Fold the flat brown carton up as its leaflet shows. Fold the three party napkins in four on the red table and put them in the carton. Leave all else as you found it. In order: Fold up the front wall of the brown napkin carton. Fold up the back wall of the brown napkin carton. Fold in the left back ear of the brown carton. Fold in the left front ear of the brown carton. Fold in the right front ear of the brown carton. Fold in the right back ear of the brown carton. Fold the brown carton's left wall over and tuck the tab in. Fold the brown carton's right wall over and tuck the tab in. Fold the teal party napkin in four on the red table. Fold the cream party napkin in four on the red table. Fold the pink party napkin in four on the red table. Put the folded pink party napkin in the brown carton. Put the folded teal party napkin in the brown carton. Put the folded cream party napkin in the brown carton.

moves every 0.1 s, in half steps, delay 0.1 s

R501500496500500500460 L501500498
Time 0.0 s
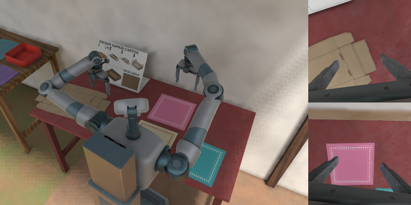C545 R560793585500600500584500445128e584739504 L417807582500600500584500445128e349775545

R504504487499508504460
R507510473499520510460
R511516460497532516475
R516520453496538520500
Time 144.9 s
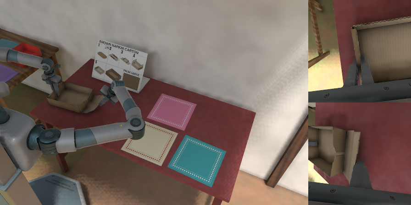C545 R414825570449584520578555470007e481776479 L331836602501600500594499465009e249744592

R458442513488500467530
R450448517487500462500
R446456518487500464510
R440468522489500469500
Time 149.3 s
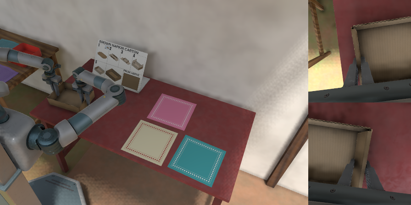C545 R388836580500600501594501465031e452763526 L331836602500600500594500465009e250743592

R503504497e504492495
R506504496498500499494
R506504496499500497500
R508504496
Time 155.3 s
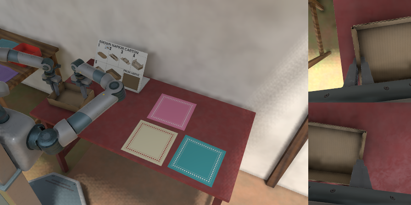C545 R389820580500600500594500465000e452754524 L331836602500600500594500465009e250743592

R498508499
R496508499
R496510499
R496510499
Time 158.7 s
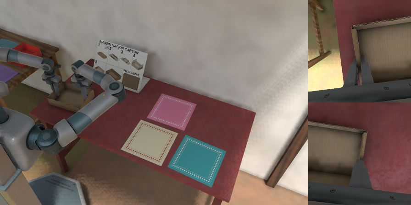C545 R389822580500600500594501465000e452756524 L331836602500600500594500465009e251743592

R499536497
R499540497
R499542497
R498502499
hold
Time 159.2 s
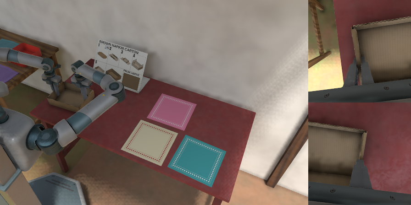C545 R389822580500600501593500464000e452756524 L331836602500600500594500465009e251743592

hold
L497502501
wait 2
R499504497500500500500
R499508497
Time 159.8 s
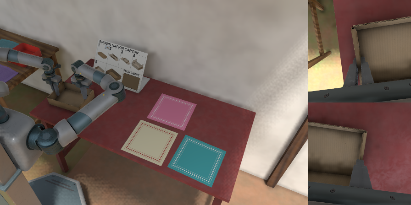C545 R389822580500600501593500464000e452756524 L331836602500600500593500464009e250743592

R499510497
R499512497
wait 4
R499512497 L498502499500500500517
hold
hold
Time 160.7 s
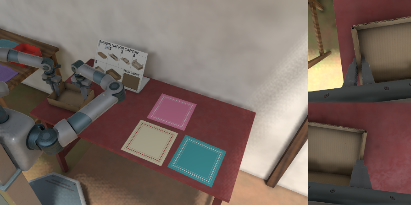C545 R389822580500600501593500464000e452756524 L331836602500600500593500464026e251743592

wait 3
L498480499
L498458499500500500503
L503432499499506497500
L508418496499512496506
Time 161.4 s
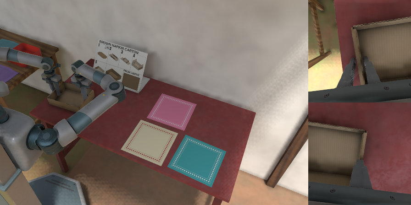C545 R389822580500600500593500464000e452756524 L331832602500600500593500464029e250741591

L520422492499522491500e492466487
L530436487497530489503e497474491
L534460486499536485500
L534480486499538483503
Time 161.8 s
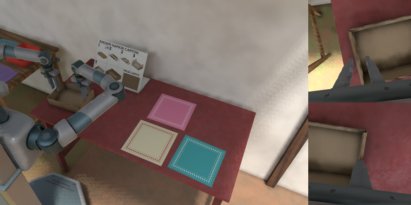C545 R389822580500600501593500464000e452756524 L335820601505600499588495453038e249737590

L533496488502538482500
L532502487504538482503
L532506487504538480500
L532504487502538480500
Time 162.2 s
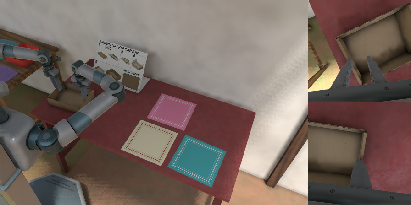C545 R389822580500600500593500464000e452756524 L340818599514599498575488435044e247740591

L529506489502538482500
L529506489502538482505
L529508489504536482500
L530508487504536480503e492526506
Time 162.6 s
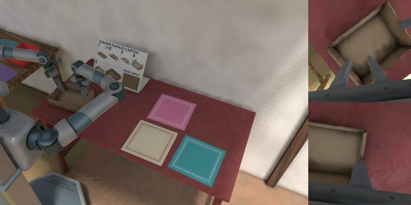C545 R389822580500600500593500464000e452756524 L345819597522597495560482422049e246744592

L530508487502536480500e498524506
L532508485502538480503
L532508485502538482500
L535510484504538480500
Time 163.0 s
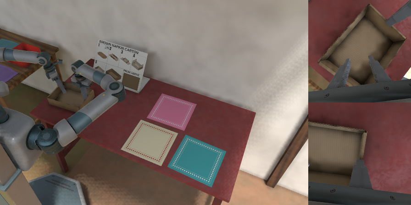C545 R389822580500600500593500464000e452756524 L351820595532594490538478410055e245750593

L535510484504536480500
L537512485507534479503
L539514485509534478500
L539518485512534477500
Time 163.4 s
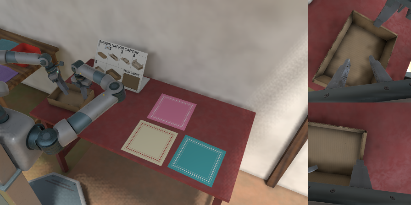C545 R389822580500600500593500464000e452756524 L357822593540591486516478404058e246756594

L539520483512532477500
L541522484513532475500
L542526482512532477500e511538506
L546528482513532475503
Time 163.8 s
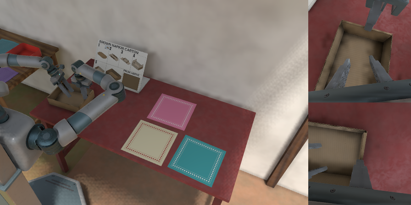C545 R389822580500600500593500464000e452756524 L364825590549586483495483402058e246763595

L551530481512532477500
L554534478512532477500
L561536474513528479500
L568538472513524481500
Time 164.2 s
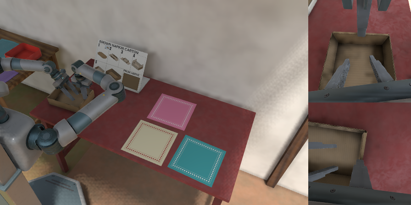C545 R389822580500600500593500464000e452756524 L372830587556580479475492403061e251772596

L564534473509518486500
L551528479506512489500e543520504
L532518487504506493500e531508502
L515510492
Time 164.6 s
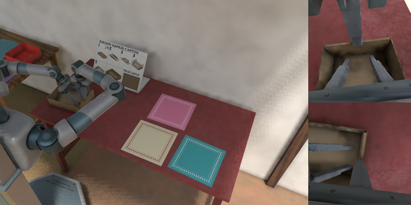C545 R389822580500600500593500464000e452756524 L382835583560577477465499406061e258776597

hold
hold
hold
L503502499
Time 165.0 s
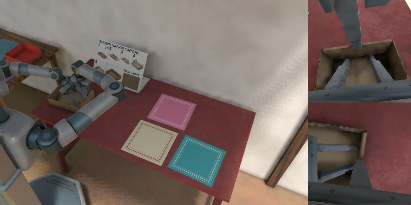C545 R389822580500600500593500464000e452756524 L384835582560576477465500406061e258777597

L508502496
L510502495
L510500495
L508500496
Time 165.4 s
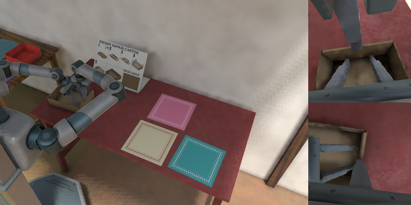C545 R389822580500600500593500464000e452756524 L385835582560576477465500406061e260777597

L508500496
hold
L505502497
hold
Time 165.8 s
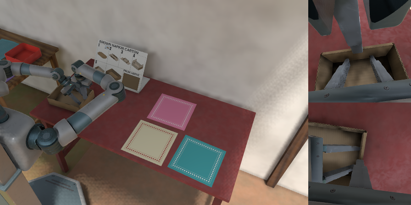C545 R389822580500600500593500464000e452756524 L386835581560577477465500406061e261777597

L505502497
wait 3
L506500496
L508500496
L508500494
L508500494
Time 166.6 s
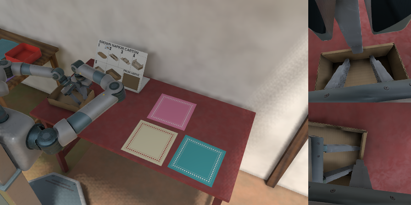C545 R389822580500600500593500464000e452756524 L387835581560577477465500407061e262776597

hold
L508502496
hold
hold
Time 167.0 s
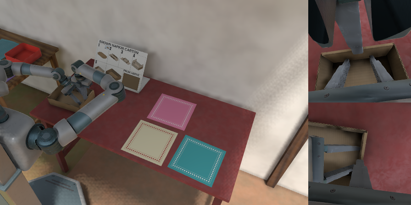C545 R389822580501600500593499464000e452756524 L387835581560577477465500406061e262776597

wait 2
R496518499
R496522499
R496524499
R496526499
hold
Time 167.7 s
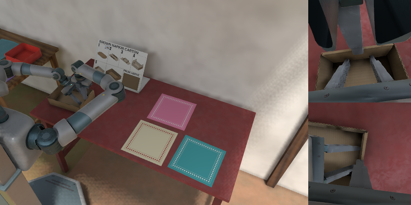C545 R389823580500600500593500464000e452756524 L387835581560577478465500406061e262776597

R496526499
R499528497
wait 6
L508500496
L510500495
L513500494
hold
hold
hold
L513502492
hold
hold
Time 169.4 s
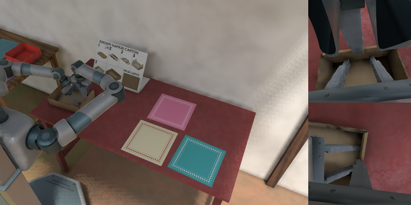C545 R389823580501600500593500464000e452756524 L387835581559577478465500406061e263776597

R496528499 L506502496
L501500498
R496524499499500502500 L496502499
R496518499 L494502500
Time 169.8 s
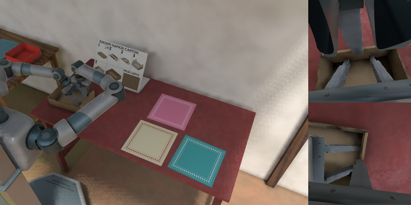C545 R389823580500600500593500464000e452756524 L387835581560577478465500406061e262777597

R499510497 L494502500
R499500497
R496500499
R492500499
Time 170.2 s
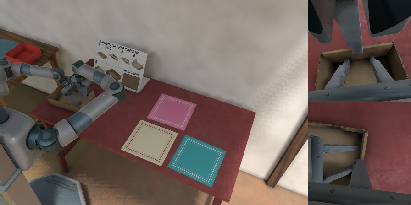C545 R389823580500600500593500464000e452756524 L387835581560577477465500406061e261777597

R491504501
R492510499
R494516500
R496520499
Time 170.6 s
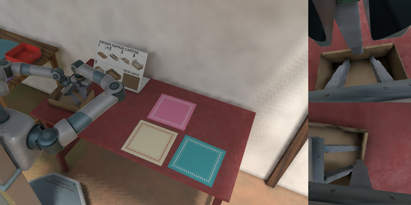C545 R389823580500600500593500464000e452756525 L387835581560576477465500406061e261777597

R496520499
R496522499
L504504499
R494522500 L507502498
R494522500 L512502496
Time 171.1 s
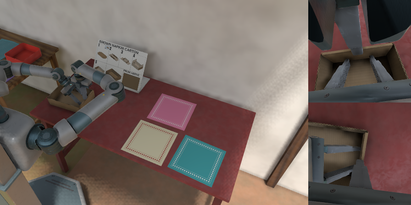C545 R388823580500600500593500464000e452756525 L387835581560577477465500406061e261777597

R491522501 L515500492
L515500492
hold
hold
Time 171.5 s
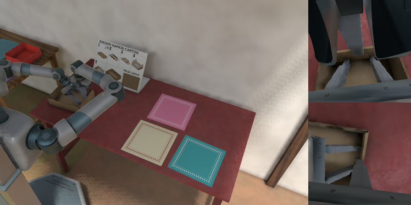C545 R388823580501600500593499464000e451756525 L387835581559577478465500406061e262777597

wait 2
R494518500 L508502494
R496514499 L504502495
R496506499 L499502497
R499500497 L496500499
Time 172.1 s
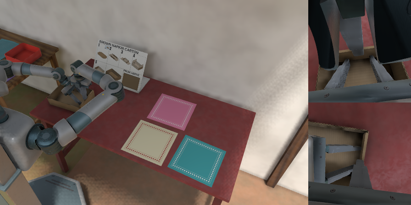C545 R388823580501600500593499464000e451756525 L387835581559577478465500406061e262777597

R501498496 L494500500
R503498497
R506498496
R503500497
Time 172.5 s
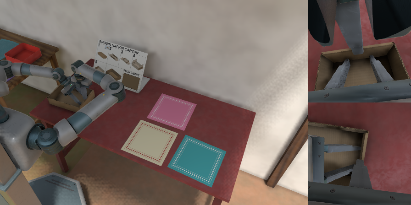C545 R389822580500600500593500464000e452756524 L386835581560577477465500406061e261777597

hold
R501502498
hold
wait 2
R498498499
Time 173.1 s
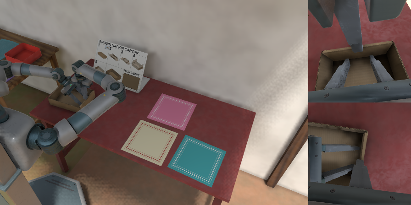C545 R390822580500600500593500464000e453756524 L386835581560576477465500406061e261777597

R498494499 L499504497
R499492497
R501496496 L499504497500502500500
L499502497
R503504497 L501502498
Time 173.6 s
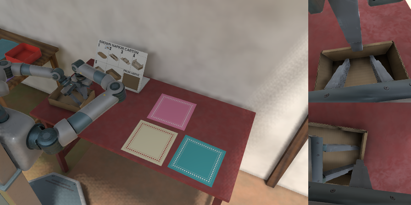C545 R390821580500600500593500464000e453756524 L386836581560576477465500406061e261777597

R501508498
R501512498 L503502499
R498514499 L503500497
R498514499 Le508490501
